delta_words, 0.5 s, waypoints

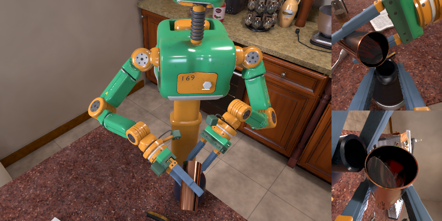R 78 616 372, 70 36 -62, 11 -91 -40, 48. L 70 634 456, -63 60 -49, -61 1 80, 37. Camera 1695, 0 66 75, 100 0 0

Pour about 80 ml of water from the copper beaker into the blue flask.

R up 6 tipnear 6 tipleft 1 close 10 L down 1 tipaway 0 close 10
